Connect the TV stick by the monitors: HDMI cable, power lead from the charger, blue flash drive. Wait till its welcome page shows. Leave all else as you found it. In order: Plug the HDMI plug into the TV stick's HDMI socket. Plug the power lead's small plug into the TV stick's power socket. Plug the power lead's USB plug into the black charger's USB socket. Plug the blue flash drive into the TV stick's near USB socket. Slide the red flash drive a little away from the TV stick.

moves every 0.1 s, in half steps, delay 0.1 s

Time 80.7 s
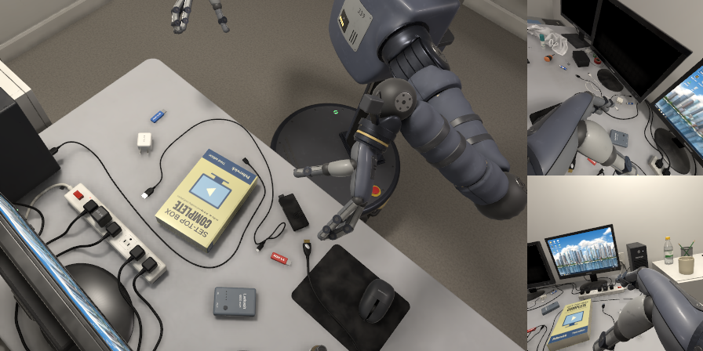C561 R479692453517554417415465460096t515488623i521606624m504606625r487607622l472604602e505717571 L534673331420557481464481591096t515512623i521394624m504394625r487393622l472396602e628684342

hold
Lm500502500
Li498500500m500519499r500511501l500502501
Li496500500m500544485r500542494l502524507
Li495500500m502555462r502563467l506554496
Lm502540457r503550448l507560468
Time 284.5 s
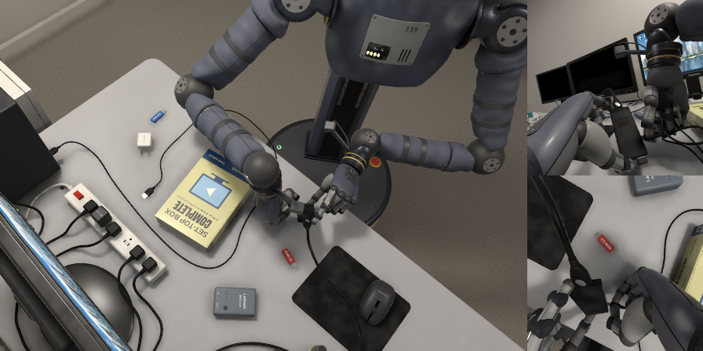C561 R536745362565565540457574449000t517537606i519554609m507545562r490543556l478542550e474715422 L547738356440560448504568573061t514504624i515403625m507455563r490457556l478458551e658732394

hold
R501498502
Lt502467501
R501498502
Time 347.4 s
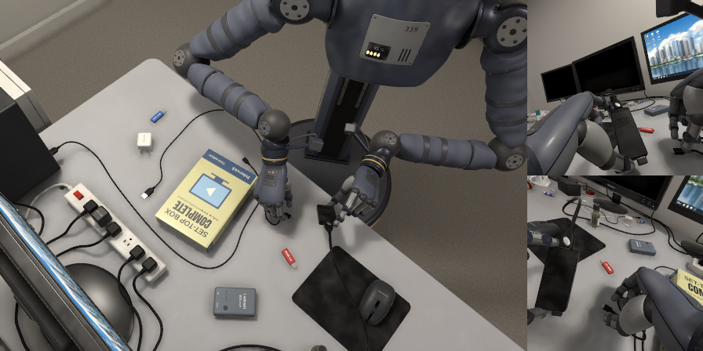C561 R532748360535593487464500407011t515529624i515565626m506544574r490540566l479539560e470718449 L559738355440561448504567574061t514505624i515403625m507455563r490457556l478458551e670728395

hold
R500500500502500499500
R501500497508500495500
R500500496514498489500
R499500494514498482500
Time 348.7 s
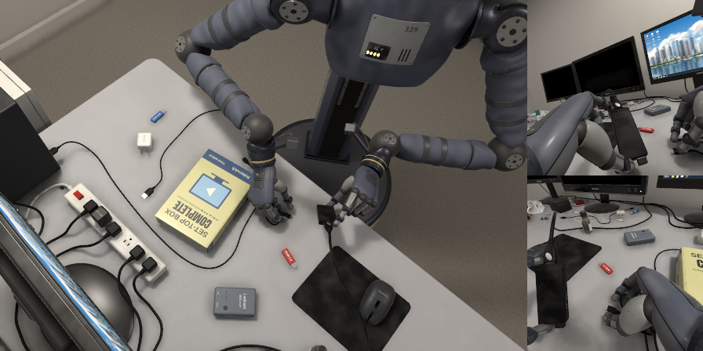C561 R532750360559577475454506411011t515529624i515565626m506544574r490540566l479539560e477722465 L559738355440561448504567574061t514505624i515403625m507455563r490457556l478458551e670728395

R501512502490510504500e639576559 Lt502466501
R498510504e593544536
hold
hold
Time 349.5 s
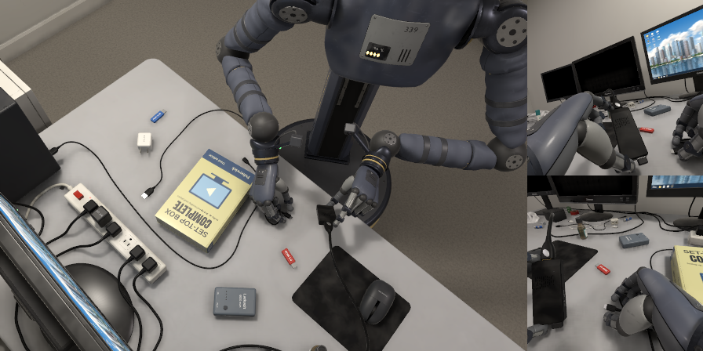C561 R533752360556576467449500414011t515529624i515565626m506544574r490540566l479539560e496732474 L559738355440560448504567574061t515505624i515403625m507455563r490457556l478458551e670728395

hold
hold
R503500498498502501500e550518509
R503504498495506503500e610534518
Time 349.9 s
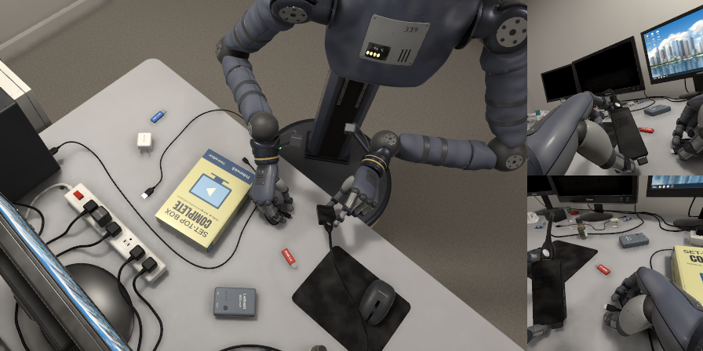C561 R532752360556576467449500414011t515529624i515565626m506544574r490540566l479539560e500734474 L559738355440561448504567574061t515505624i515403625m507455563r490457556l478458551e670728395

R503504501495506503500e629532518
R502506503498506504500e617522509
Rt499499500e575510503
hold
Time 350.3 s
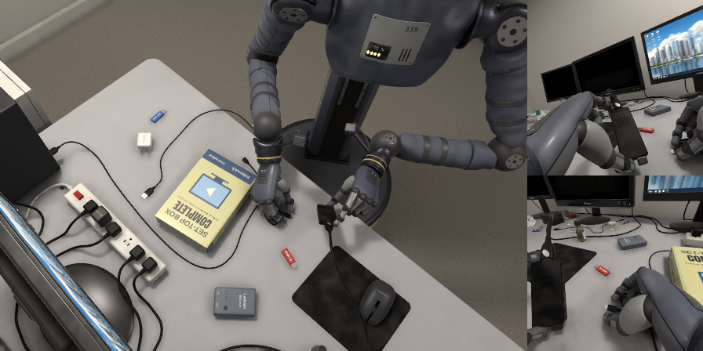C561 R533752360553576463446497416010t516529624i515565626m506544574r490540566l479539560e520738476 L559738355440560448504567574061t515505624i515403625m507455563r490457556l478458551e670728395

Rt498498500
Rt498501500i500497500
Rt498503500i501495499r500500499
Rt499508498i502491497m500500498r500500497l500500498
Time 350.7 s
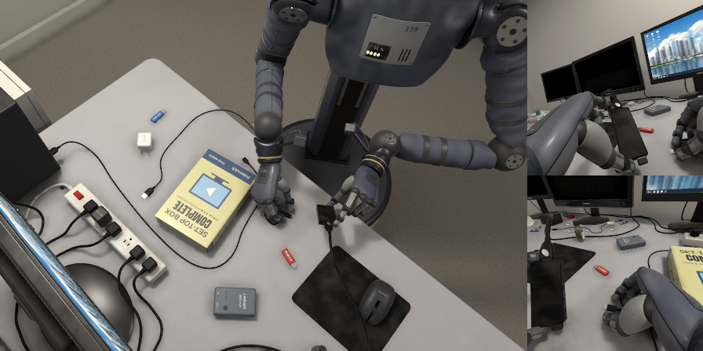C561 R533752360553576462445496416009t517529624i515564626m506544574r490540566l479539560e523739476 L559738355440560448504567574061t515505624i515403625m507455563r490457556l478458551e670728395

Rt499513496i502487496m500500497l501500497
Rm500500497r500500497
Rt499505499i500497499m500500497r500500497l501501497
Rt499500500i500501500m500500497r500500497
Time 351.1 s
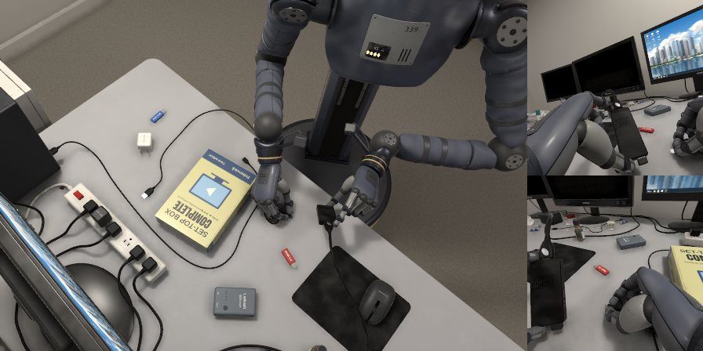C561 R533753360553576462445496416000t517537622i517555623m507544571r490540563l479539557e523739477 L559738355440561448504567574061t515505624i515403625m507455563r490457556l478458551e670728395

Rt499501500m500500497r500500497l500500498
R500500500i500499500m500500497r500501498l500501498
Rm500500497
R500502500t499500501i500500501r499501499l500501499
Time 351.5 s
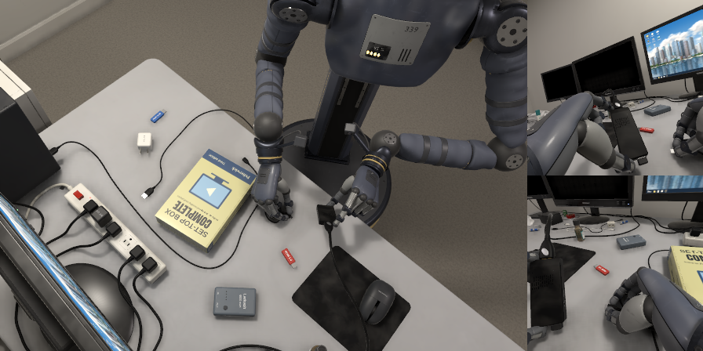C561 R533753360553576462445496416000t517536623i516556624m507544567r490541560l479540554e523739477 L559738355440560448504567574061t515505624i515403625m507455563r490457556l478458551e670728395

Rt499499501i500501501
Rm500500501l500500501
R502504499t498499500m500500502r500500501
Rm500500503r500500502l500499502
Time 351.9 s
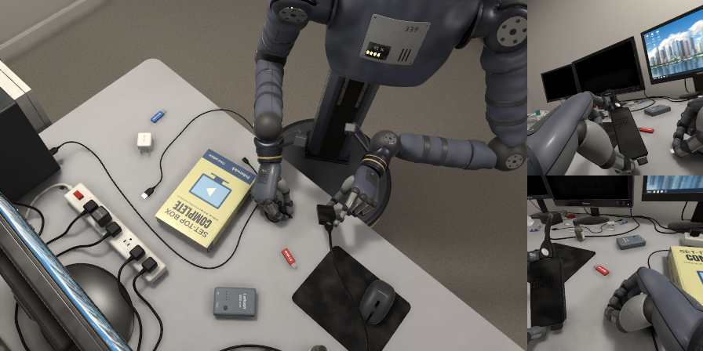C561 R533753360553576462445496416000t517536623i516557625m507544567r490541559l478541554e523739477 L559738355440560448504567574061t515505624i515403625m507455563r490457556l478458551e670728395

Ri499501500m500500503r500500503l501499502
Rt498498501m500500503l501499502
Rr500500502
Rm500500502l500500501
Rl500500501
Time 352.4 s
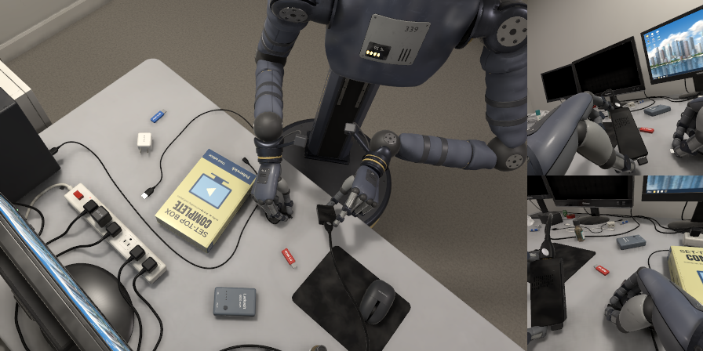C561 R533753360553576462445496416000t517537623i516558625m507544570r490541562l479540556e523739477 L559738355440560448504567574061t515505624i515403625m507455563r490457556l478458551e670728395

Rr500500501
R500502500t498497501i500501501l500500501
R500500500t498495501i500503501m499500502r500500502l500500501
R500498500t498494501i499505501l500500502
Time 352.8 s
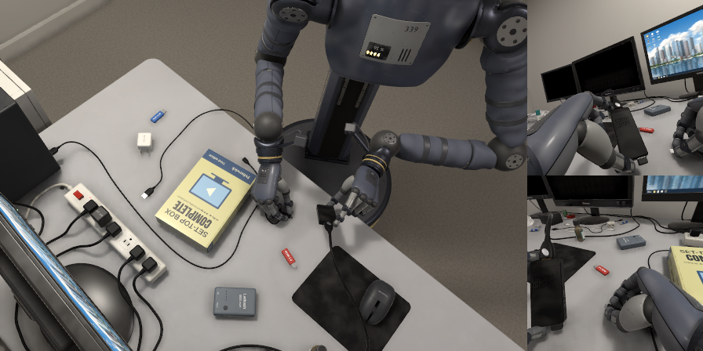C561 R533752360553576462445496416000t517536624i516558625m507544572r490541564l478540557e523739477 L559738355440560448504567574061t515505624i515403625m507455563r490457556l478458551e670728395

Rt498494501m500500502r500500502
R499502498507500496500t498495501i499503500r500499501e485502491
R499504498517500489500t498496500l501499501e462504474
R499504498515500490500t498496500
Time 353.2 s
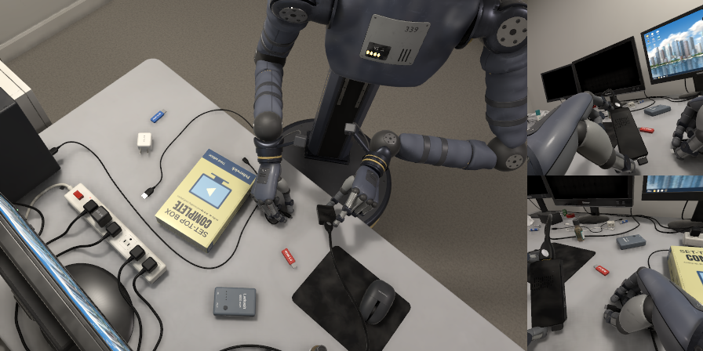C561 R533752360554576465445501416008t516531625i515563626m506544574r490540566l478540559e519739474 L559738355440560448504567574061t515505624i515403625m507455563r490457556l478458551e670728395

R500506500t499499500
Rt500501500
Ri500502500
R500508500
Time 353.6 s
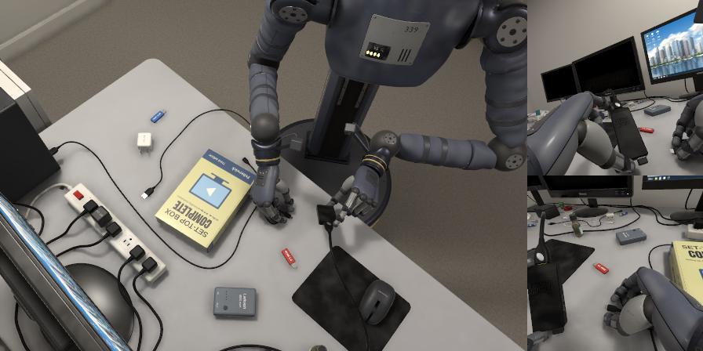C561 R533752360557576468445506416010t514529625i515563625m507544574r490540566l479539560e518739473 L559738355440560448504567574061t515505624i515403625m507455563r490457556l478458551e670728395

hold
Ri499502500
hold
Rt500499500i498503501
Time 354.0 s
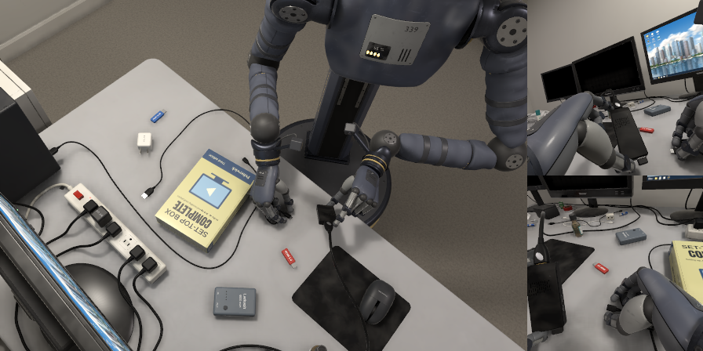C561 R533752360557576468445506416009t515530625i516563625m507544574r490540566l479539560e518739473 L559738355440560448504567574061t515505624i515403625m507455563r490457556l478458551e670728395

R500500500506494501500i498503501 Lt500466500
R499492498510488501500i498504501
R500490496514482503500
R500492493518480505500i499501500
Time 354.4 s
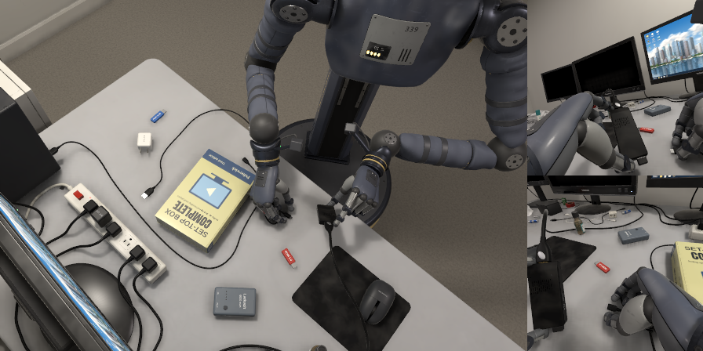C561 R533751360558578476450510414011t515529625i515566626m507544574r490540566l479539560e512740468 L559738355440560448504567574061t514505624i515403625m507455563r490457556l478458551e670728395

R502494496520484513500i500499500
R505494497519492523500
R505494497518498529500
R508492495516500530500e431478435
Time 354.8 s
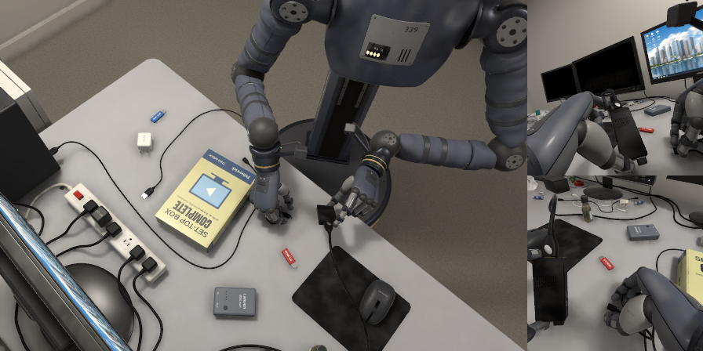C561 R533751360549587493457517411011t515529625i515566626m507544574r490540566l479539560e506740455 L559738355440561448504567574061t514505624i515403625m507455563r490457556l478458551e670728395

R510494496514500529500e366442419
R503500498512500530500e359420404
R503502501506502529500e387410399
R506502501501502528500e411404400 Lt502467501
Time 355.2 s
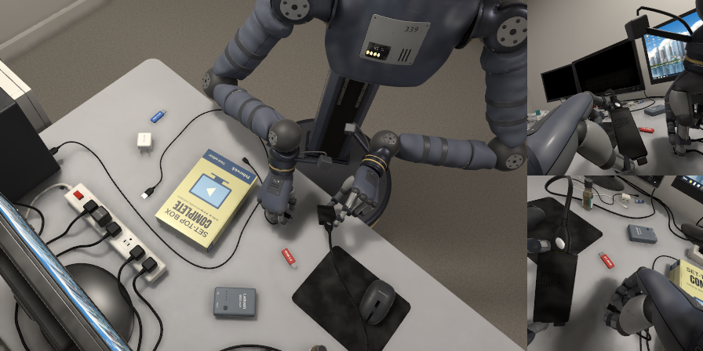C561 R534750359527596501453515413011t515529625i515565626m507544574r490540566l479539560e479725435 L559738355440561448504567574061t514505624i515403625m507455563r490457556l478458551e670728395

R506504501499502524500e438406404
R501506502497502521500e464420416
R502506503496502517500e480436430
R504508502497500511500e489448445
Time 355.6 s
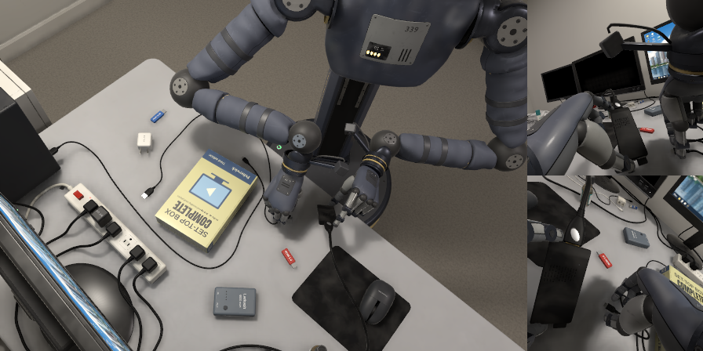C561 R533751359509600499449503414011t515529625i515565626m507544574r490540566l479539560e470707417 L559738355440561448504567574061t514505624i515403625m507455563r490457556l478458551e670728395

R503508501499500506500e495464465
R501504502499500503500e498484485
hold
hold
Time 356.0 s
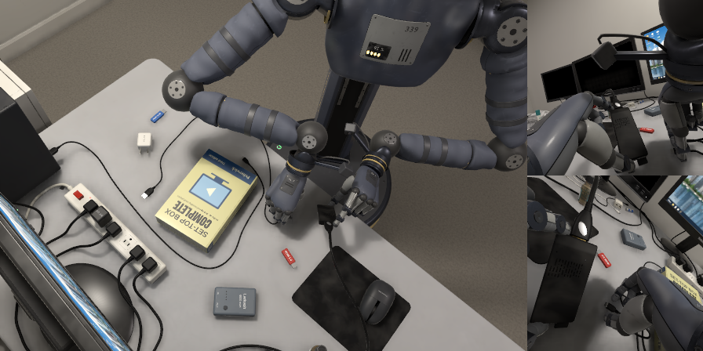C561 R534752359504600497448499414011t515529624i515565626m507544574r490540566l479539560e469702412 L559738355440560448504567574061t514505624i515403625m507455563r490457556l478458551e670728395

hold
hold
Rt501505500i501494500
hold
R501504502t500505500i501493500
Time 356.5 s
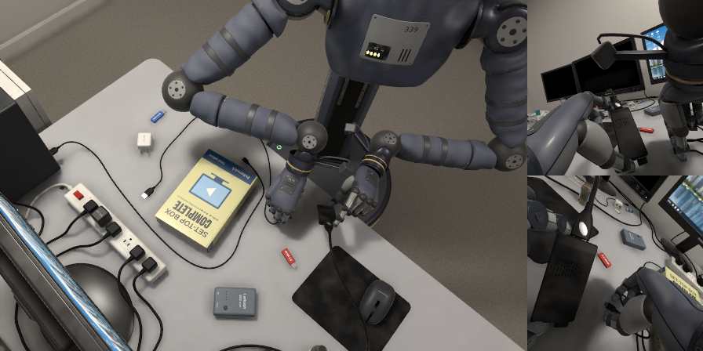C561 R533752359504600497448499414007t515531625i515563626m507544574r490540566l479539560e469702412 L559738355440560448504567574061t514505624i515403625m507455563r490457556l478458551e670728395

Rt500505500i501493500
Rt500505500i501493500
Rt500505500i501491499
Rt500501499i501494498
